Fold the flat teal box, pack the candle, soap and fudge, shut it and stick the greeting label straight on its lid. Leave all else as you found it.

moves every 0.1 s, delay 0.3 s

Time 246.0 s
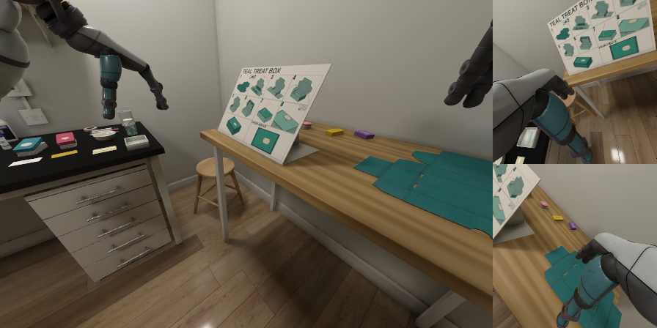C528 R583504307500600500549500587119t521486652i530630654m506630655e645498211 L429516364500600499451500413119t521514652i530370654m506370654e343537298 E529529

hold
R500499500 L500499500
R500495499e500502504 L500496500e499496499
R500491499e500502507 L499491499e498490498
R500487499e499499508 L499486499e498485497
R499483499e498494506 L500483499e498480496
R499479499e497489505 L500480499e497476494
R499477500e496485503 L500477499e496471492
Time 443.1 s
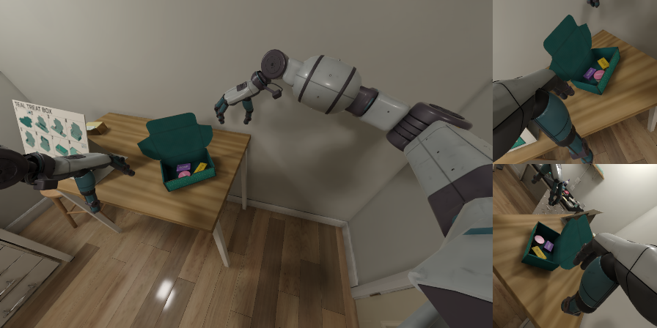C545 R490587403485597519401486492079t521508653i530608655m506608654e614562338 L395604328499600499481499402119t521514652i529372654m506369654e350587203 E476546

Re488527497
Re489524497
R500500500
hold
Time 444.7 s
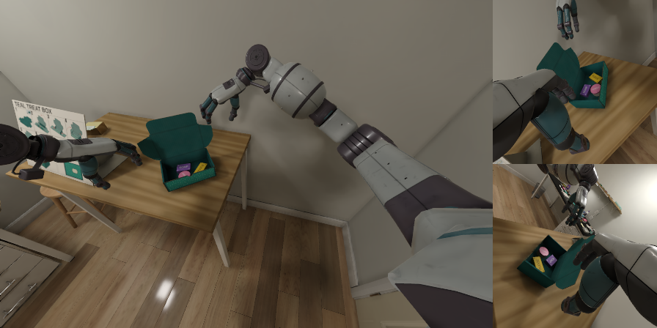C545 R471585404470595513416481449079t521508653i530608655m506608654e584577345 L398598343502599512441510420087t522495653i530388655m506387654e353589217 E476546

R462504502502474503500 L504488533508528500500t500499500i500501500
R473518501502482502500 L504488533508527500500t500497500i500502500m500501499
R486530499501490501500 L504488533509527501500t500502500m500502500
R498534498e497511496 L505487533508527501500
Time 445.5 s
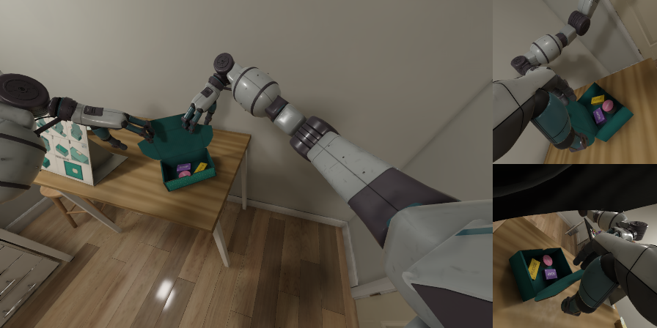C545 R452597404460592500451479415079t521508653i530608655m506608654e554575350 L402588372519594529403522493080t521492653i530392655m506391654e367584255 E476546

L502528512503510501500
L500534503501503502500
L500527499501501501500
L500515498
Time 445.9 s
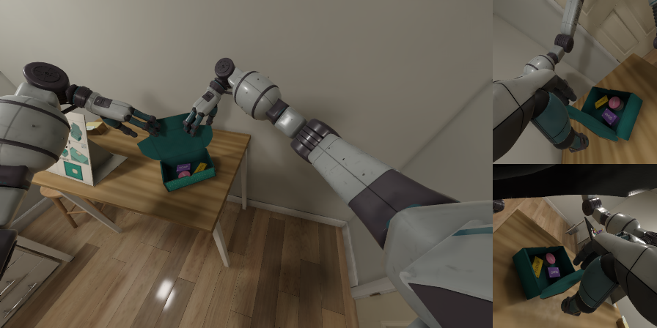C545 R452598404460592500451479415079t521508653i530608655m506608654e554576349 L404592380526592530404522517080t521492653i530392655m506392654e375579269 E476546

hold
hold
hold
hold
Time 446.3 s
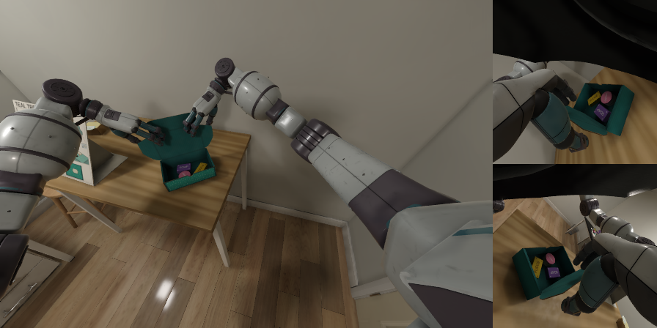C545 R452598404460592500451479416079t521508653i530608655m506608654e554576350 L404600380526592530404521518080t521492653i530392655m506392654e376583268 E476546

R499500499500507500500t500504500i500496500m500497500 L502500500500493500500t500496500i500503500m500504500e493504490
R499500498500513500500t500508500i500493500m500493500 L503500499500486500500t500492500i500507500m500507500
R501500496500517500500t500511500i500490500m500490500 L503501496500483500500t500489500i500510500m500510500
R502498495501516501500t500511500i500490500m500489500 L502499495500484500500t500489500i500511500m500510500
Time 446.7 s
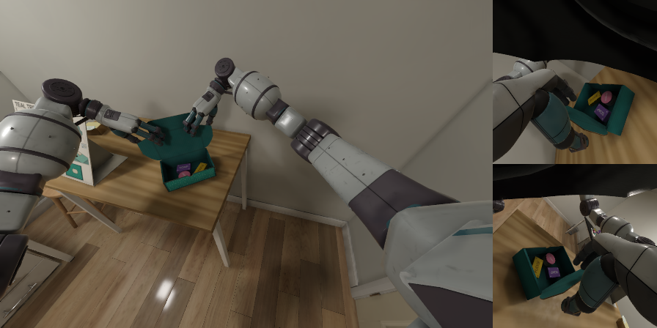C545 R452598404460592501448479417078t521509653i530607655m506608654e556577349 L404599380525592531403521515079t521492653i530392655m506392654e375583267 E476546

R504500495500515501500t500510500i500489500m500489500 L502500494500485499500t500496500i500511500m500511500
R504501495500514501500t500509500i500489500m500488500 L502501494501486499500t500504500i500511500m500511500
R503501495500514500500t501495500i500489500m500488500e525507494 L502501493501487499500t500506500i500511500m500511500
R503501494500514500500i500495500m499493499 L503500493500486500500t501498500i500500499m500499500
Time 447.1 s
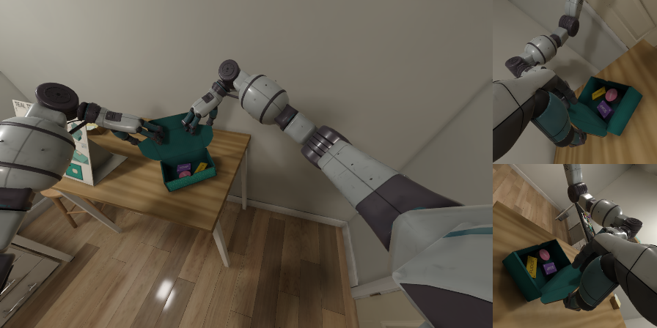C545 R453598403462592511431480430054t520521653i530594655m506597655e566582347 L405599379517592535402520493055t521481653i530406655m506405654e371588258 E476546

R502500494500514500500i500496500m499494499 L504500494500486500500t502486499i500502499m500498499
R501501493500515501500t502506500m500498499 L506500495501485500500t502477497i500506498m500501498
R500501493500515501500t502517498i500493498m500496499 L506501496501485499500t502477496i500511498m500505498
R499501493500515501500t503526496i500488496m500494498 L507501497500485499500t502479496i500512498m500508499
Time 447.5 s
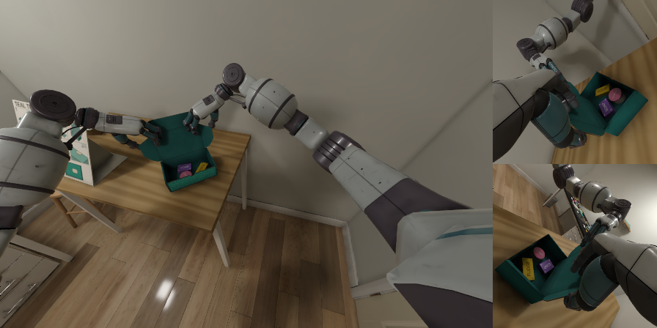C545 R454598401465592518419480445050t520516653i530585655m506587654e575585344 L406599376509592538406520474049t521481653i530412654m506410654e368592250 E476546

R497501493500516500500t503524495i500488496m500494498 L507500498500485500500t501485497i500510498m500509499
R495500492500517500500t502519496i500489498m500493499 L509500498500484500500t501489498i500508499m500508500
R494500492500516500500t501512497i500493499m500494499 L510500499501484500500t500494499m500506499
R494500492500515500500t500507499m500494500 L511501500501484500500t498513504i500488503m500496502
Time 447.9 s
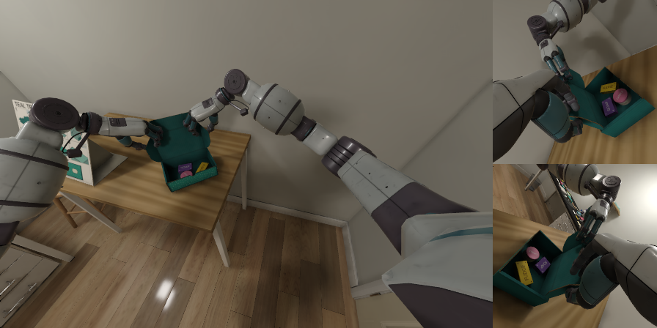C545 R454598398469592525409480463020t522537651i530573651m506581653e582587341 L408600375502592539413521455015t523457650i530426652m506418653e367595243 E476546

R494500494500512501500t500499501i500500501 L509500501501488500500t498517505
Rt499496502i500502502m500498501 L505500501500494500500t499517504
R498500499t500495502i500502502 Lt500510502i500497501
Rt499493503i500508503m500505502 Lt501504501
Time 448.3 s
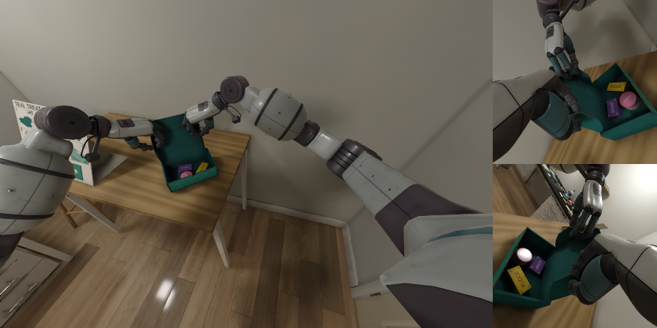C545 R451598396475592531404479484006t522544650i530567651m506574652e584589340 L411600375493592539425521437030t520468653i530418654m506418654e367597241 E476546

R500500500500500500500t499490503i500514503m500509502 Lt501500500
R500500500t499490502i500513501m500509501 L500500500t501497499
R498500499500503500500t500493501m500506500 L503500501500497500500t501496499
R494501497500506499500i500503500m500504500 L506501502500493500500t501495499
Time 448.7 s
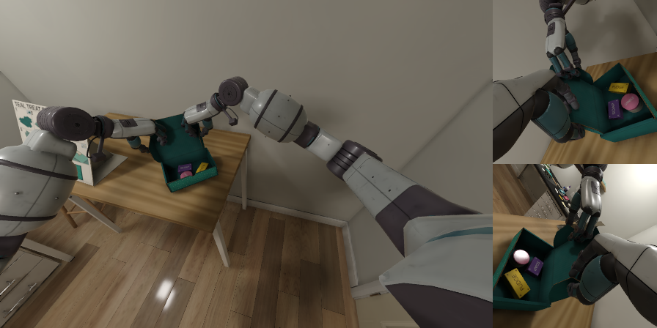C545 R451598395475592531404479484025t521534653i530578655m506580654e585589340 L411600375493592539425521437037t520474655i530417655m506417654e367597241 E476546

R492501496500507500500t501499500 L509501503500493500500t501495499
R491500496500505500500 L509500504500494500500t501495499
R493500497500503500500t502502500 L506500503t501495499
Rt502503500m499501501
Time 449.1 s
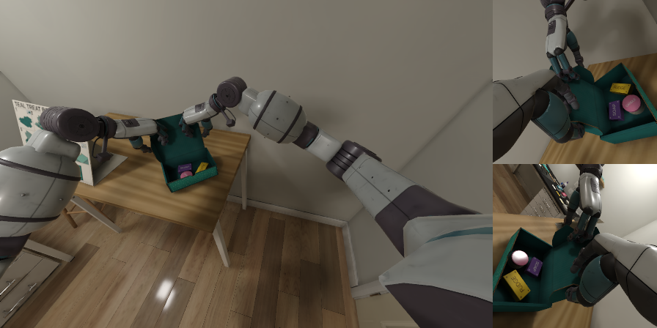C545 R449598394477592532403479491035t520528654i530584655m506584654e584590340 L414600376490592538430520431033t521471653i530417655m506417654e368598241 E476546

Rt501504500 Lt501496500
Lt501496500
Rt501504499
Lt501497500
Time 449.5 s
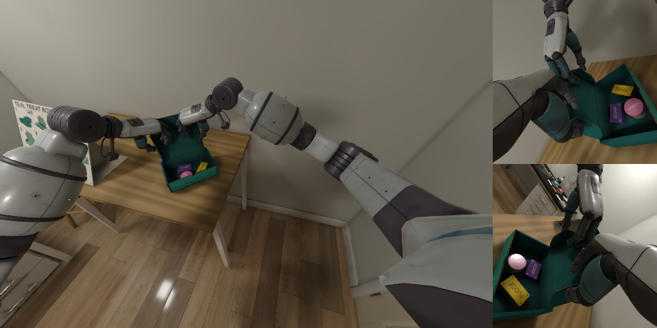C545 R448598394478592533402479493034t521530654i530584655m505585655e582590340 L415600377489592538432520430031t521468653i530417655m506417654e369599242 E476546

Rt501504499m500499500
hold
Rm501499499 Lt501499500
R501499500t500500499i500501500m501501500 L500499500t501500500i500499500m500499500
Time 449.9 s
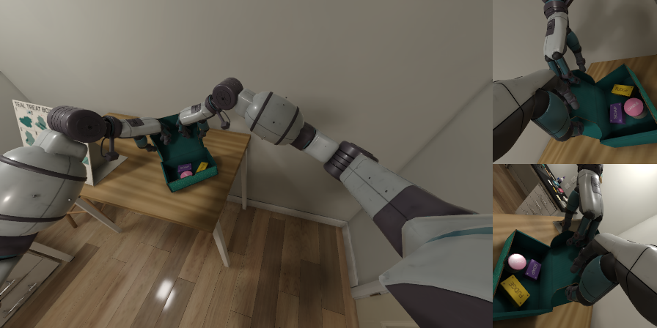C545 R448598394478592533402479493031t522533653i530584655m505585655e582590340 L415600377489592538432520430029t521466653i530417655m506417654e369599242 E476546

R504495502500495500500t500496500i500505500m500504500 L498494496500503500500t501504500i500496500m500496500
R508489505500489500500t500491500i500508500m500508500 L495487492500507500500t501509499i500492500m500492500
R513482508500483500500t500489500i500508500m500508500 L490479487500510499500t501512499i500491500m500491500
R515478508501479500500t499490500 L486475484500510498500t500510499i500494500
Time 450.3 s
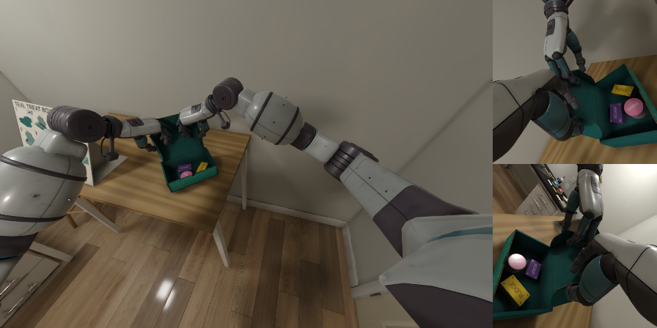C545 R448598394478592532403479491033t522532653i530585655m506585655e583590340 L415599376490592538431520431032t522468654i530416655m506416654e368598242 E476546

R510476506507481501500t499495500 L480477485500499496500t499505500
R502474502514486503500t499500500 L476482487500485492500t499500500
R495476497519493505500t500502500 L474487488499475490500t499498501
R490479495522498506500t500503500 L475488489499473490500
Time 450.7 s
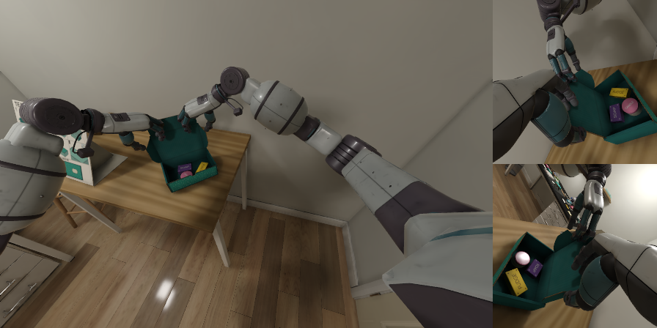C545 R453590397469591529408480466052t521520653i530593655m506593655e583584342 L410590371495592539425523438052t522479653i530407655m506407654e364594239 E476546

R488482494523500507500 L476489491499473490500
R487482495523501507500t500501500 L477490492500473491500
R487482496523501507500 L479492493500476492500
R487482495524501507500 L483493494500481494500
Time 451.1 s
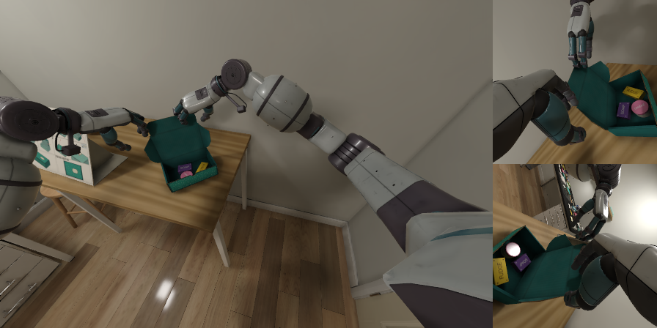C545 R449579396460574555412486455050t521523653i530593655m506593655e586585342 L398585366495593536460531414050t521478654i530407655m506407654e361595231 E476546

R487484496524500507500 L490496496500489497500
R485485498523500507500
R479492505522501507500 L500500500500499500500
R472500511522501507500
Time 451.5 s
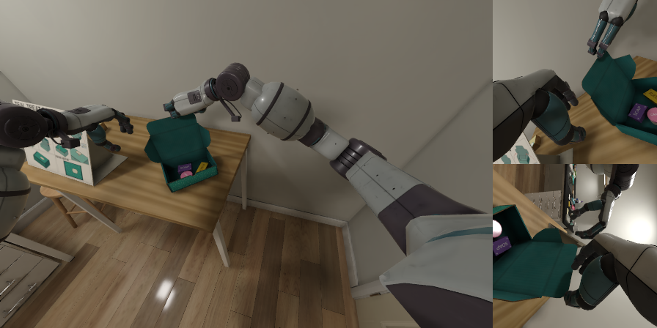C545 R444572396456552573412492453050t521523653i530593655m506593655e587589340 L392583364494594534482533407050t521478654i530407655m506407654e361597228 E476546

R471506514518500506500
R476507514514500504500
R486504509509500503500
hold
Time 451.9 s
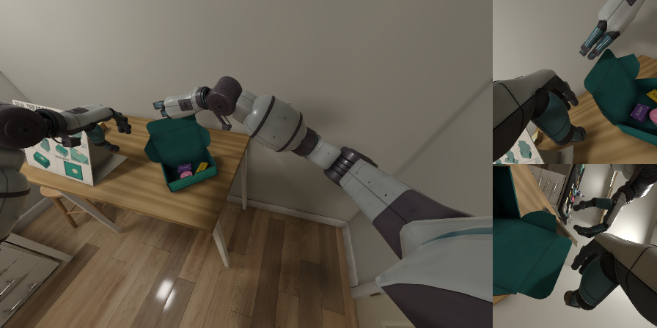C545 R434569399453525585412499452050t521523653i530593655m506593655e581595337 L392583364494594534483533407050t521478654i530407655m506407654e361597227 E476546

hold
hold
hold
hold
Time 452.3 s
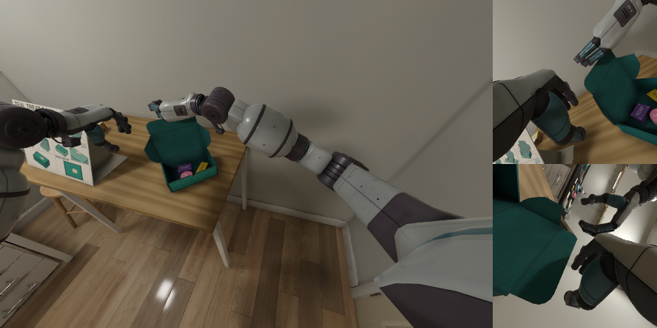C545 R430570402452517586412500452050t521523653i530593655m506593655e578598337 L392583364494594534483533407050t521478654i530407655m506407654e361597227 E476546

R500503499
R500506498
R500509496
R501510494
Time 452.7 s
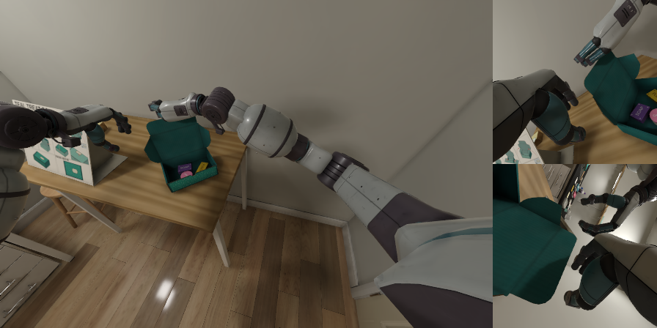C545 R430570402452517586412500452050t521523653i530593655m506593655e578598336 L392583364494594534483533407050t521478654i530407655m506407654e361597227 E476546

R502509492
R504505491501500500500
R506503491501500501500
R506503491502500501500
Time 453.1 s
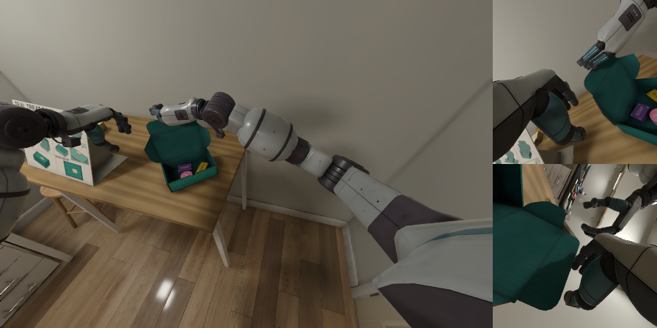C545 R431574399452517586413500452050t521523653i530593655m506593655e579600335 L392583364494594534483533407050t521478654i530407655m506407654e361597227 E476546

R506504491
R506505490502500501500
R507507489503500501500
R508509487505500502500
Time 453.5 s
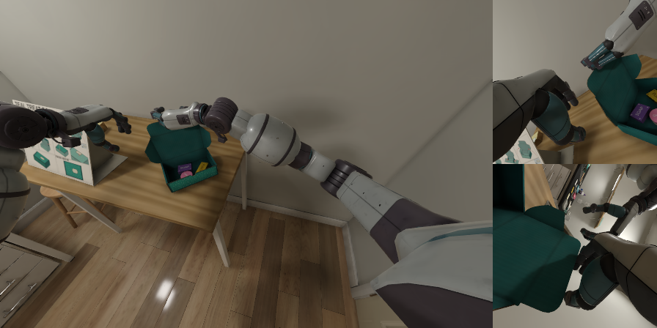C545 R433575396452515586413500451050t521523653i529593655m506593655e582603332 L392583364494594534483533407050t521478654i530407655m506407654e361597228 E476546

R508511486506500502500i502500500
R508514487507500503500
R506520490509500503500
R504527494509501503500i503500500 L499501502
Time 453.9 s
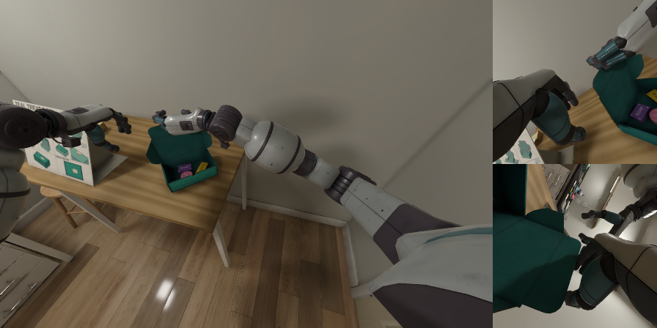C545 R436576390451509587413499451050t521523653i528593655m506593655e585608328 L392583364494594534483533407050t521478654i530407655m506407654e361597228 E476546

R502530498507501502500i503500500
R501526500i502500500
R500522501
R500520500
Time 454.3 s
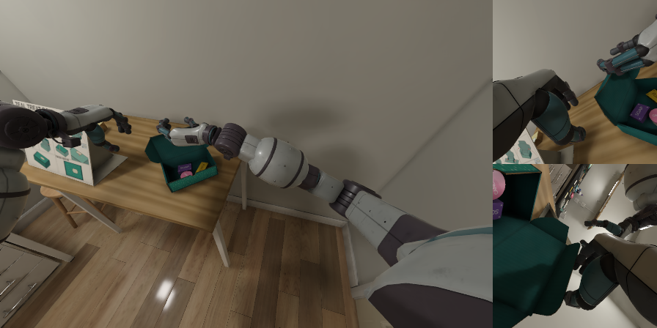C545 R438583386451498587413499451050t521523653i530593655m506593655e589616319 L392583364494594534483533407050t521478654i530407655m506407654e361597228 E476546

R500515501
R499512501i500499500
R499508501
hold
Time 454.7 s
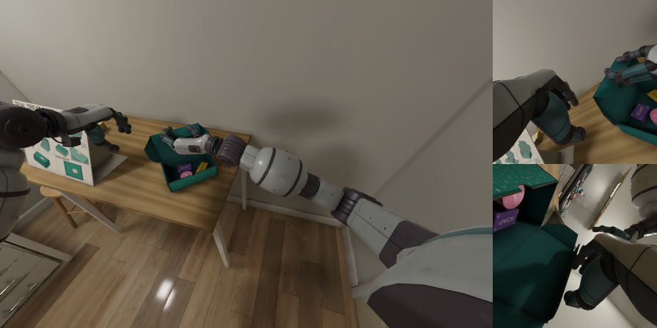C545 R438591386451497587413499451050t521523653i531594655m506593655e590619316 L392583364494594534483533407050t521478654i530407655m506407654e361597228 E476546

R500502501
hold
hold
R500492501498500498500 L504503505
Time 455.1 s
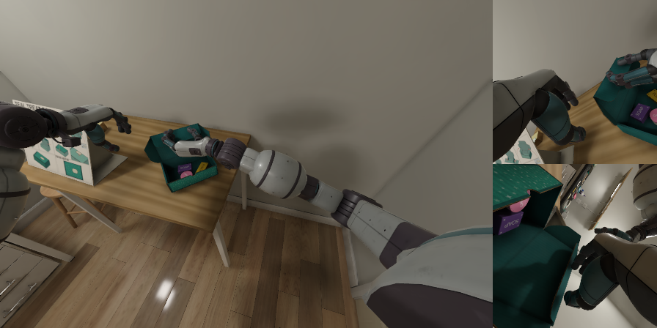C545 R438592387451496587413499451050t521523653i530593655m506593655e590620315 L392583364494594534483533407050t521478654i530407655m506407654e361597228 E476546

R501481501496500497500i500499500 L509506511
R503468503493501497500 L515510516
R504464505488503497500e491485518 L517512519
R507468507482505499500e486492513 L517515519501501500500
R510478510477507501500i500501500 L515516517
